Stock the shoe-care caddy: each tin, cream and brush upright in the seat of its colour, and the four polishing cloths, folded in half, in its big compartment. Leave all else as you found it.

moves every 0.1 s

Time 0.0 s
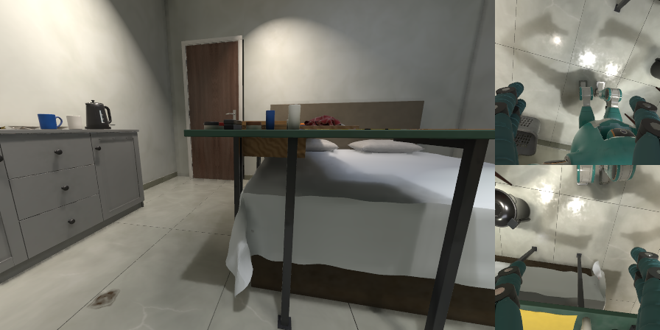C511 R543457308500600499400500499126t500425646i512574647m488574647e609425285 L456452306501600500600499500126t500575645i512426647m488426647e392423280 E499511

hold
R500499500 L500498500
R500495500e499501504 L500495499e501501504
R500490499e498500507 L500490499e501499507
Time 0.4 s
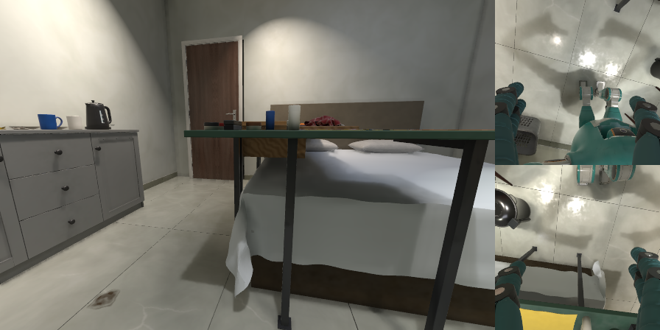C511 R543456308500600499400500499126t500425646i512574647m488574647e609426286 L456451306501600500600499500126t500575645i512426647m488426647e393423281 E499511

R500485499e498495506 L500486500e501495507
R500482499e498490504 L500482500e502490505
R500478500501500500500e497487503 L500479500501500500500e503487504
R500475500e496486504 L500475500e504485504
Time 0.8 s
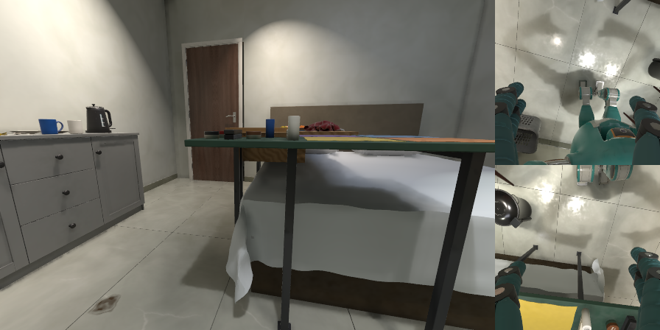C511 R540461309500600500400500498126t500425646i512574647m488574647e605434290 L453457306501600501600499502126t500575645i512426647m488426647e391432282 E499511

R500473500e495484504 L500473500e505482503
R500475500e496483502 L500474500e503479499
R500479500e498483500 L500479500e502480498
R500480500e498483500 L500480499e501480497
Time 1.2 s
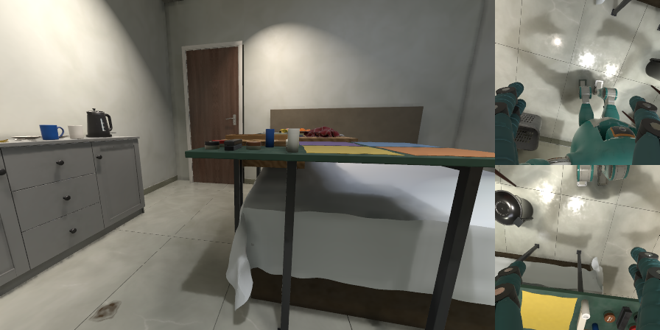C511 R540461308500600500400500498126t500425646i512574647m488574647e604438290 L454456305501600501600499502126t500575645i512426647m488426647e393434282 E499511

R500479500e498482500 L500479500e501479497
R500478500e498480499 L500478500e501477496
R500477500e499478497 L500478500e501477496
R500477500e499477496 L500477500e501477496
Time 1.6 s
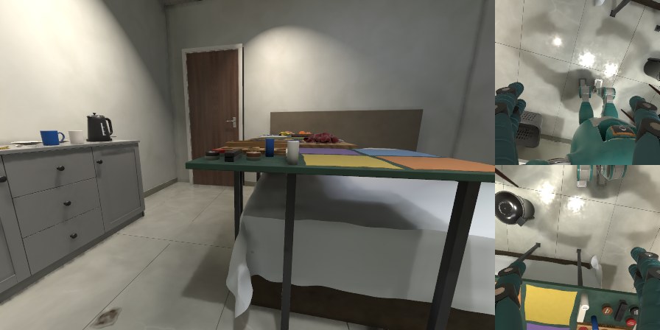C510 R535454304500600500400500498126t500425646i512574647m488574647e598432285 L449450300501600501600499502126t500575645i512426647m488426647e388428275 E499511

R500478500e499478496 L500478500e501478497
R500478499e499478496 L500478499e501478496
R500479499e499479496 L500479499e501479496
R500480500501500500500e499480496 L501479499e501479497
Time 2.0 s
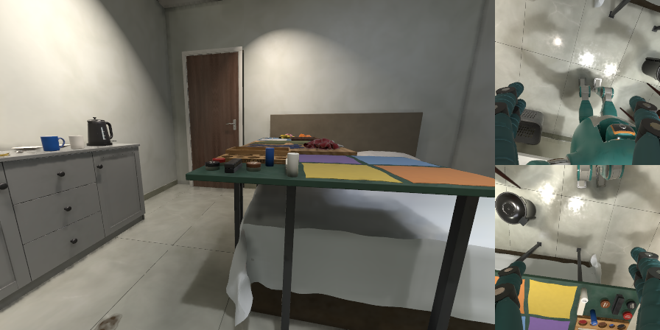C511 R539452306500600500400500498126t500425646i512574647m488574647e601431286 L452447303501600501600499502126t500575645i512426647m488426647e392427276 E499511

R500478500e499478496 L501478500501500500500e501478496
R500476499e499476495 L500477500e501477495
R500477499e499477495 L500477499e501477495
R500479499e499478495 L500478499e501478496
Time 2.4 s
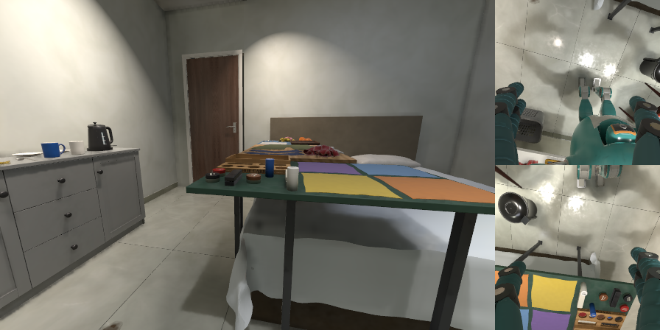C510 R540454304500600501400500498126t500425646i512574647m488574647e603433283 L454449302501600502600499502126t500575645i512426647m488426647e395428274 E499511

R500478499e498477494 L500478499e502477495
R500477500e498476493 L500478499e502477493
R500477500501500500500e498477492 L500477499e503477492
R500481499e498480492 L500480500e503480493
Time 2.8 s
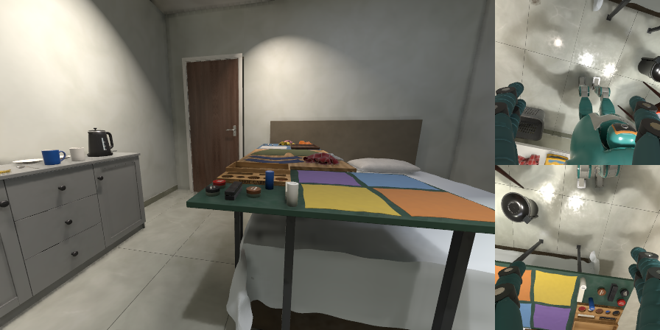C511 R536455299500600501400500499126t500425646i512574647m488574647e597433274 L450451297501600502600499501126t500575645i512426647m488426647e391429267 E499511

R500483500e497482492 L500483500e503482493
R500482501e496481490 L500483501e504482492
R500484501499500500500e495481488 L501485501e505483491
R500490501e496483486 L500490502e505485489
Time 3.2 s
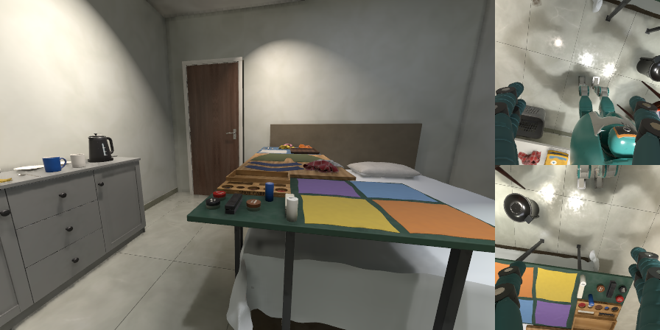C511 R538460303500600501400500498126t500425646i512574647m488574647e597437274 L451455299501600502600499502126t500575645i512426647m488426647e395433265 E499511

R500497503499500500500e496490491 L500496503499500500500e505491492
R500501504499500500500 L500501504498500500500e504497498
R500504504 L500504504
R500500501500500500500
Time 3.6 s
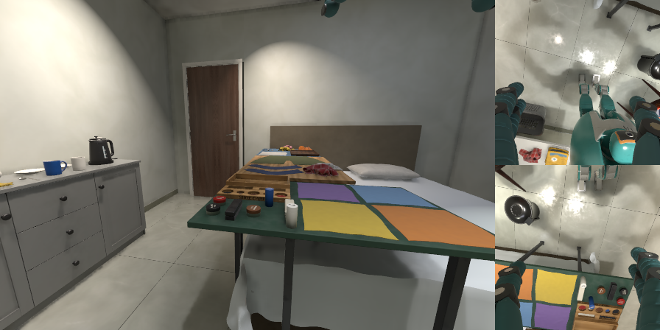C511 R540467302500600499400500499126t500425646i512574647m488574647e599441269 L454462300500600499600500501126t500575645i512426647m488426647e399437263 E499511

R500496498
hold
hold
E489511
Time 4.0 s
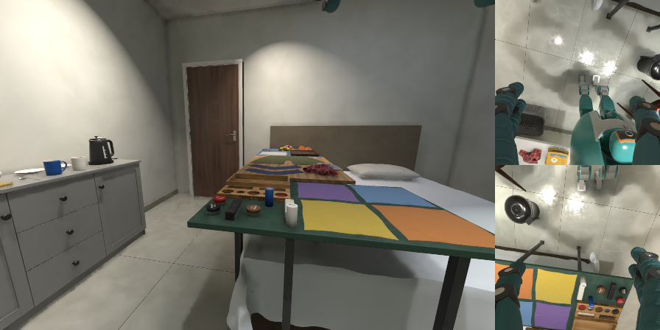C511 R540466301500600499400500499126t500425646i512574647m488574647e599441269 L454461299500600500600500501126t500575645i512426647m488426647e399437263 E499511

E467533
E447554
E443557
E460541
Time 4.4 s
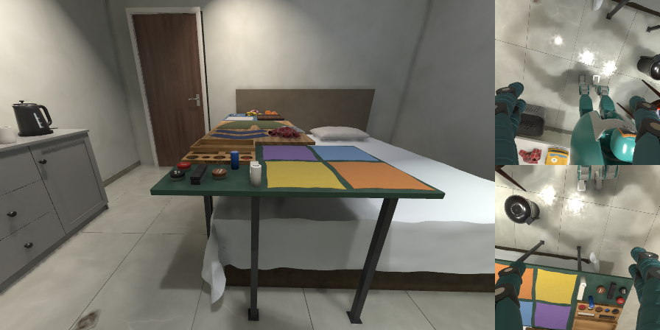C521 R528466305500600499402500481126t500425646i512574647m488574647e591442283 L444462287500600500598500519126t500575645i512426647m488426647e395438242 E489521

hold
hold
hold
hold
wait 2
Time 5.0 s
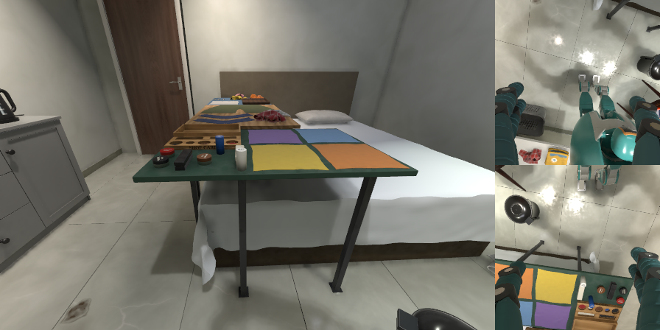C525 R517461306500600499403500474126t500425646i512574647m488574647e582436289 L434456282500600500597500526126t500575645i512426647m488426647e389432233 E485525

hold
B504502499
B511504497
B519507495
B527511494
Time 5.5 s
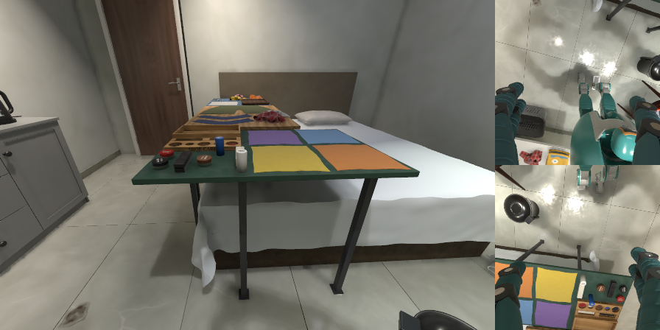C525 R521461311500600499404500473126t500425646i512574647m488574647e586437295 L438457287500600501596500527126t500575645i512426647m488426647e394433238 E485525

B534514492
B540516490
B545517489
B551519488
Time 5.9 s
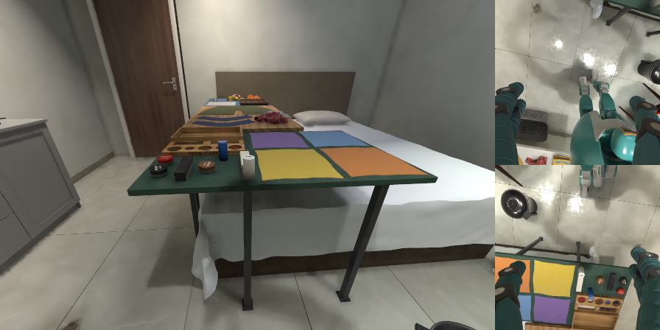C525 R518456308500600499404500473126t500425646i512574647m488574647e581431294 L434451284500600500596500526126t500575645i512426647m488426647e389427238 E485525

B556522486
B560523485
B562524484
B565525484
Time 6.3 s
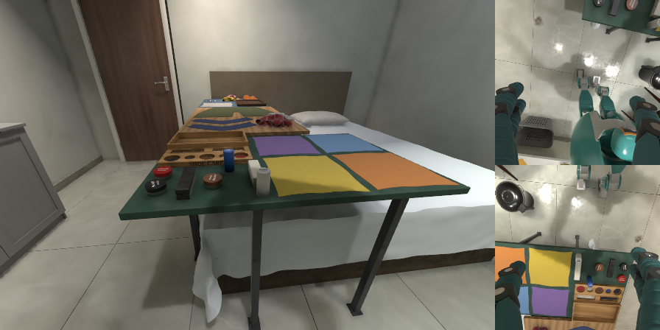C525 R518462313500600499403500474126t500425646i512574647m488574647e583438296 L434458289500600500597500526126t500575645i512426647m488426647e390434240 E485525

B567526484
B567526484
B567526483
B566525484
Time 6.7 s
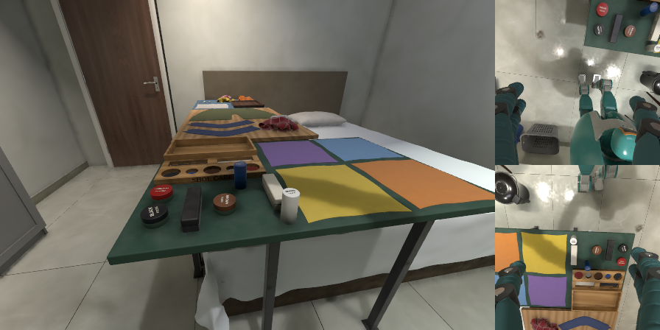C525 R522465310500600499404500472126t500425646i512574647m488574647e585440297 L439460285500600500596500527126t500575645i512426647m488426647e393436239 E485525

B563524484
B560523485
B557522486
B553521487
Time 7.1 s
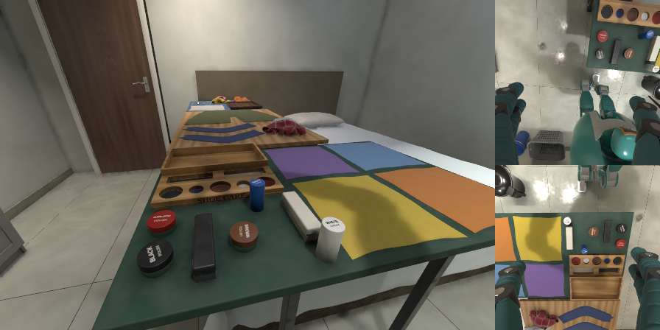C525 R519459310500600499403500474126t500425646i512574647m488574647e584435293 L436455287500600500597500525126t500575645i512426647m488426647e391431238 E485525

B548519488
B542517490
B536514491
B529511493
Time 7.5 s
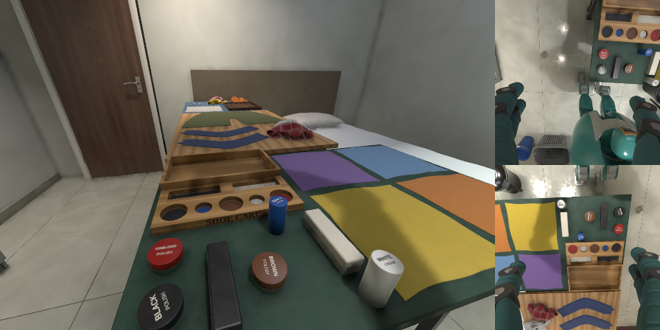C525 R521456311500600499403500475126t500425646i512574647m488574647e584431295 L437451288501600500597499525126t500575645i512426647m488426647e392427241 E485525

B522508495
B514506497
B507503498
hold
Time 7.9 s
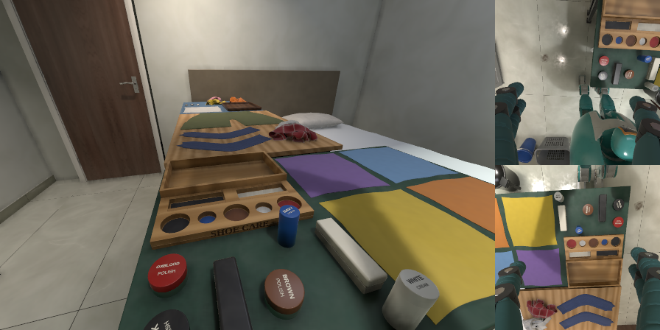C525 R520461309500600499404500473126t500425646i512574647m488574647e585436292 L437457285501600500596499526126t500575645i512426647m488426647e393432236 E485525

hold
hold
hold
hold
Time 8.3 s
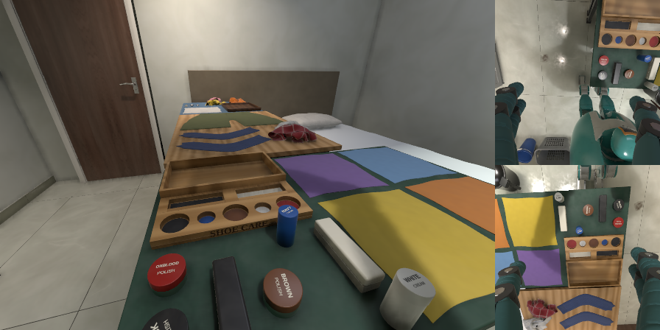C524 R520461309500600499404500473126t500425646i512574647m488574647e585437293 L437457285500600500596500526126t500575645i512426647m488426647e393433236 E485525

hold
hold
hold
E501512
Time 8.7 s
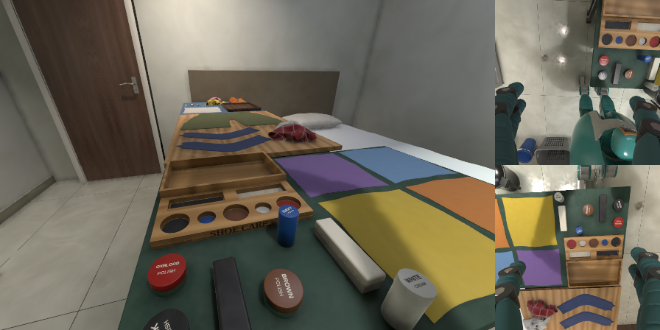C524 R520461309500600499404500473126t500425646i512574647m488574647e585437293 L437456285500600500596500526126t500575645i512426647m488426647e393433236 E485525

E505537
E508566
E511583
E510578
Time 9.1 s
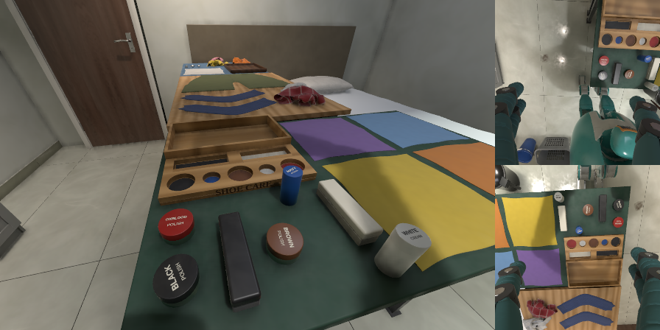C535 R526458315500600499403500477126t500425646i512574647m488574647e590434296 L442454293500600500597500523126t500575645i512426647m488426647e396430246 E486535

E507553
hold
hold
hold
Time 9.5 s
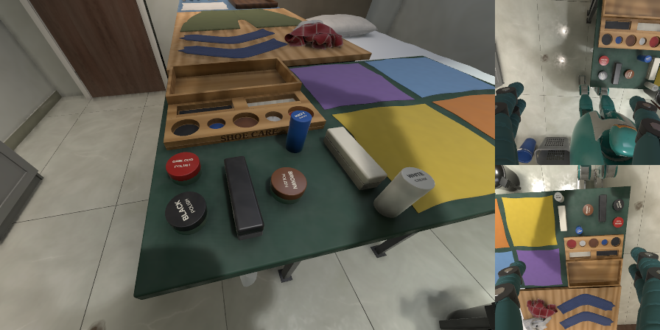C548 R520455308500600499402500478126t500425646i512574647m488574647e584430288 L436450288500600500598500522126t500575645i512426647m488426647e389426241 E488548

hold
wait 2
R497505498t500504500i500496500m500496500
R494510496t500512500i500488500m500488500e501498499
R491517494e502494496
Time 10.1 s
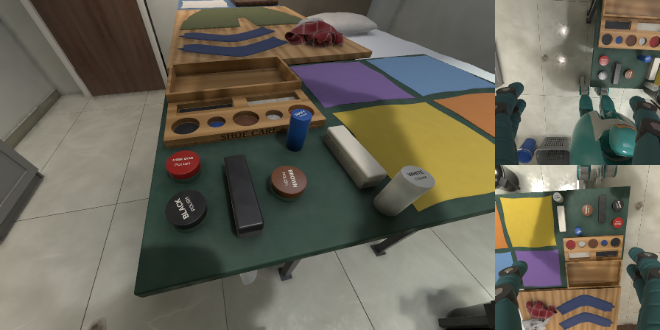C548 R519457307500600499402500478122t500430646i512569647m488569647e584430288 L436450288500600500598500522126t500575645i512426647m488426647e389426241 E488548

R488522491t500510499i500490499m500490499e502491495 L500500500
R484529488t500507499i500490499m500490499e500491496
R481535487t500506500i500489500m500489500e496499501
R480536486t500506500i500488500m500488500e493505505
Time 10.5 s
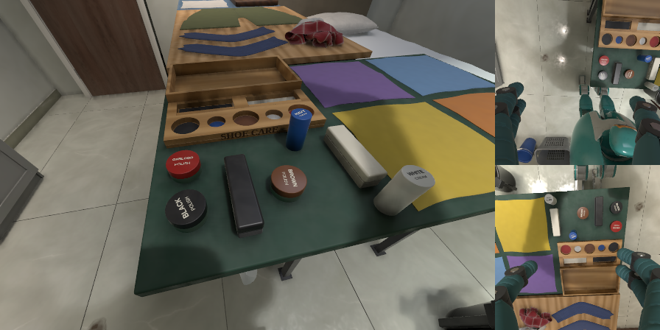C548 R518465308500600499402500480099t500441645i512556646m488556646e588426291 L440448294500600500598500520126t500575645i512426647m488426647e393424248 E488548

R479537485t500506500i500487500m500487500
R479539485t500507500i500489500m500489500
R479537486t500508500i500495500m500495500
R479537486t500509500i500496500m500496500
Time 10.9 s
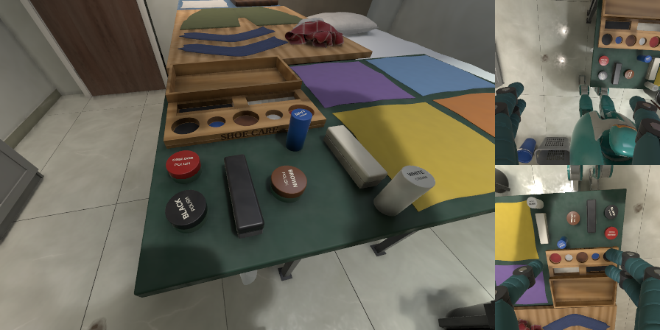C548 R504485296501600499402500478076t500449646i512542647m488542647e578432291 L436450288500600500598500522126t500575645i512426647m488426647e389426241 E488548

R479538485t500509500
R479537485t500500501i500496500m500496500
R479538485t500508500i500490499m500490499
R479537486t500502500i500499500m500499500
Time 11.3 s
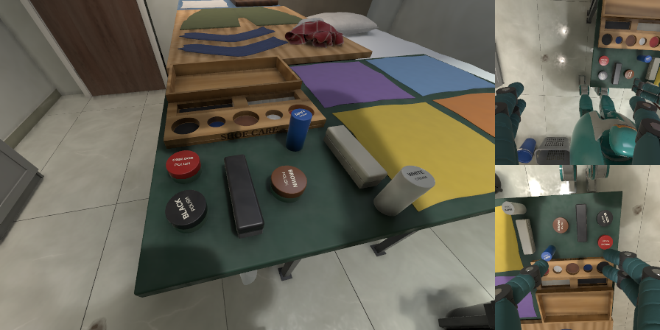C548 R496499291501600499402500478068t500455646i512539646m488539646e569439296 L436450288500600500598500522126t500575645i512426647m488426647e389426241 E488548

R480538486t500512498i500494499m500494499
R480538486t500501500i500505501m500505501
R480539486t500499500
R480539487
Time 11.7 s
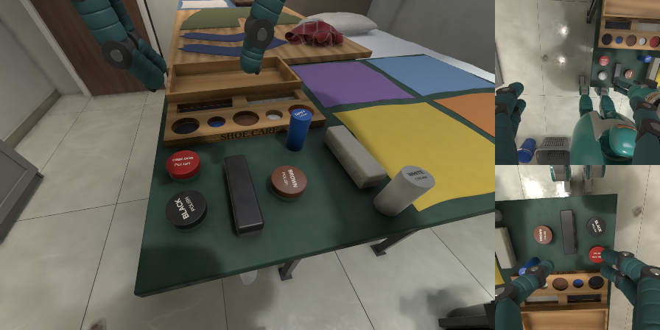C548 R487515284501600499402500478057t500462645i512537646m488537646e559448298 L436450288500600500598500522126t500575645i512426647m488426647e389426241 E488548

R482539488i500502500m500502500
R483539489
R484537490
R487532492
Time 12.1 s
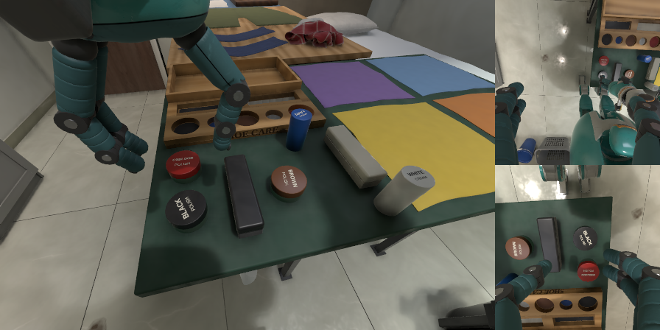C548 R479534279501600499402501478063t500459646i512540647m488540647e549459299 L436450288500600500598500522126t500575645i512426647m488426647e389426241 E488548

R490526493500499501500
R492518495
R495512497
hold
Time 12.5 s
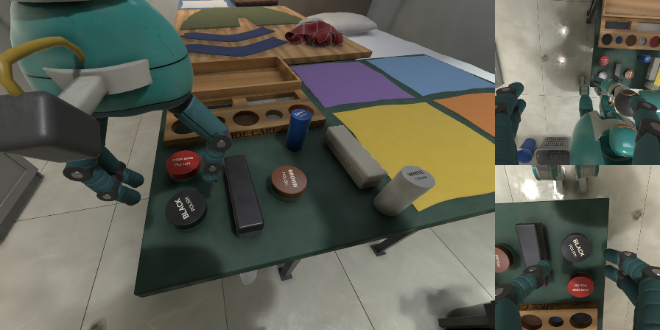C548 R475543276500600499403500477063t500459646i512540647m488540647e544465298 L436450288500600500598500522126t500575645i512426647m488426647e389426241 E488548

R499502500
R500500500
hold
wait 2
R500505501
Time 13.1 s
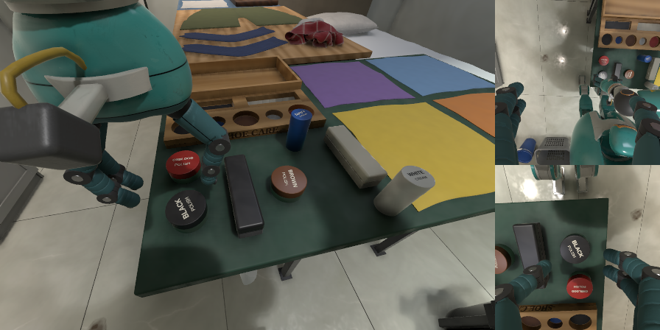C548 R475543276500600500403500477064t500459646i512540647m488540647e544465298 L436450288500600500598500522126t500575645i512426647m488426647e389426241 E488548

R501510501
R501515501e498506499
R501518501
R500517500
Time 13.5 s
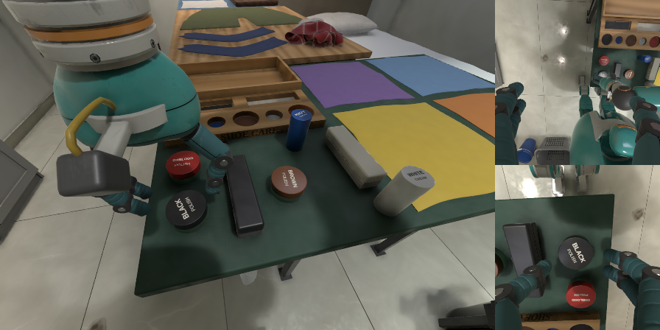C548 R476550277500600499403500477064t500459646i512540647m488540647e544468298 L436450288500600500598500522126t500575645i512426647m488426647e389426241 E488548

R501515500
R500512501
R500512500
R500511500
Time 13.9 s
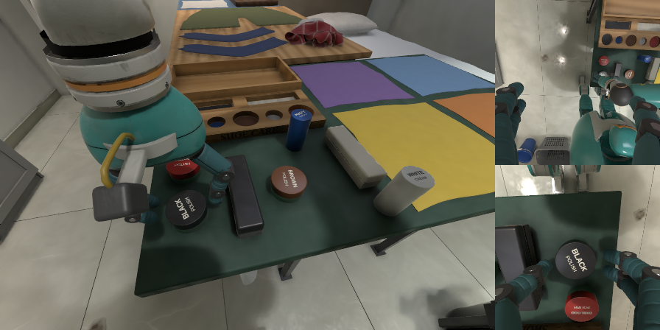C548 R476555277500600499403500477064t500459646i512540647m488540647e543472298 L436450288500600500598500522126t500575645i512426647m488426647e389426241 E488548

R500509500
R500505500
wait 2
R500500500t500504500i500496500m500496500
Rt500505500i500495500m500495500
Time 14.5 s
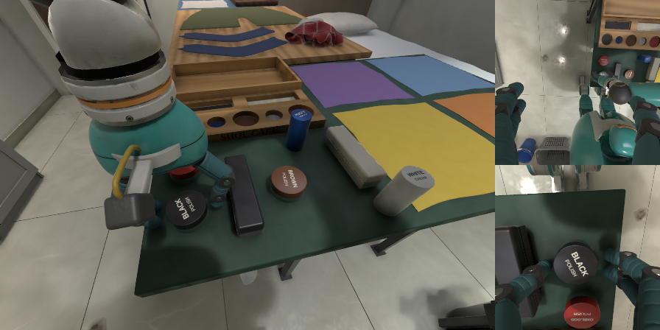C548 R476558277500600500403500477063t500460646i512539647m488539647e543473297 L436450288500600500598500522126t500575645i512426647m488426647e389426241 E488548

Rt500505500i500495500m500495500
Rt500505500i500495500m500495500
Rt500505500i500495500m500495500
Rt500501500i500495500m500495500
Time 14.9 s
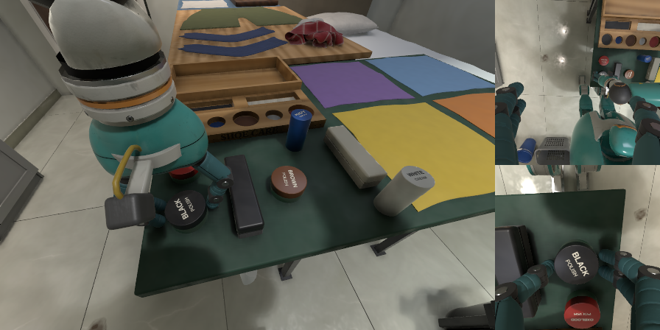C548 R476558277500600500403500477051t500465646i512533647m488533647e543473297 L436450288500600500598500522126t500575645i512426647m488426647e389426241 E488548

Rt500499500i500495500m500495500
Ri500499500m500494500
Rm500494500
Rm500494500
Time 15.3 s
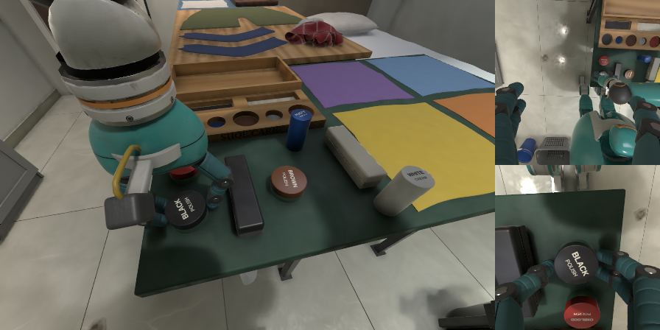C548 R476558277500600500403500477048t500464646i512531647m488528647e543473297 L436450288500600500598500522126t500575645i512426647m488426647e389426241 E488548

Rt500501500i500498500m500499500
Rt500507499i500495499m500496499
Rt500513498i500491498m500493498
Rt500515497i500490498m500490497
Ri500490498
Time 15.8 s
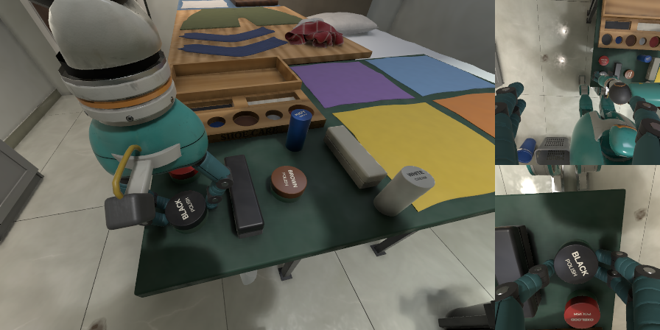C548 R476558277500600500403500477043t500467646i512529647m488526647e543473297 L436450288500600500598500522126t500575645i512426647m488426647e389426241 E488548

Rt500514497i500488498m500488497
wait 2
R500495500i500489497m500489497
R500488500
R500481500
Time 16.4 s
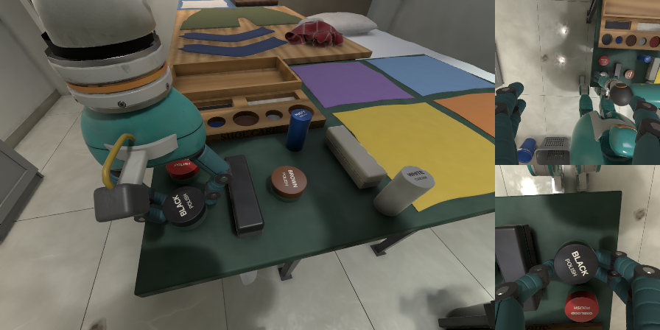C548 R476554277500600500403500477043t500467646i512529647m488526647e544472298 L436450288500600500598500522126t500575645i512426647m488426647e389426241 E488548

R500477502
R498476509
R496480519
R493489530
